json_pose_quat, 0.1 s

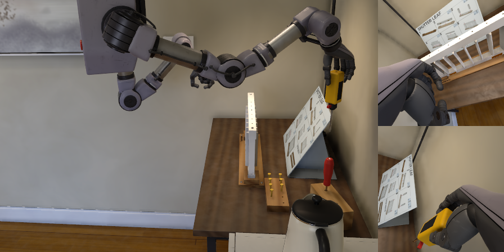R 721 -200 447, 0 0 -100, 85 53 0, 35, tips 16 22 124, 23 72 125, 5 73 126, -13 73 121, -32 67 109. L 370 284 306, -13 5 -99, -99 0 13, 9, tips 15 -29 108, 22 -63 109, 5 -43 74, -11 -40 66, -27 -37 60. Base. Camera -1 -1468 853, 16 91 -37, 98 -19 -3
{"right": {"position": [0.721, -0.200, 0.447], "rotation": [0.001, 0.486, 0.874, 0.001], "gripper": 0.035, "thumb": [0.016, 0.022, 0.124], "index": [0.023, 0.072, 0.125], "middle": [0.005, 0.073, 0.126], "ring": [-0.013, 0.073, 0.121], "little": [-0.032, 0.067, 0.109]}, "left": {"position": [0.370, 0.284, 0.306], "rotation": [0.027, 0.704, -0.707, -0.062], "gripper": 0.009, "thumb": [0.015, -0.029, 0.108], "index": [0.022, -0.063, 0.109], "middle": [0.005, -0.043, 0.074], "ring": [-0.011, -0.040, 0.066], "little": [-0.027, -0.037, 0.060]}, "base": [0.000, 0.000, 0.000]}

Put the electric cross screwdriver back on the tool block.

{"right": {"position": [0.721, -0.198, 0.448], "rotation": [0.002, 0.486, 0.874, 0.000], "gripper": 0.020, "thumb": [0.021, 0.069, 0.102], "index": [0.021, 0.045, 0.116], "middle": [0.005, 0.056, 0.119], "ring": [-0.014, 0.066, 0.120], "little": [-0.033, 0.066, 0.109]}, "left": {"position": [0.370, 0.286, 0.306], "rotation": [0.026, 0.704, -0.707, -0.062], "middle": [0.005, -0.043, 0.073], "ring": [-0.011, -0.040, 0.065], "little": [-0.027, -0.037, 0.059]}, "base": [0.000, 0.001, 0.000]}
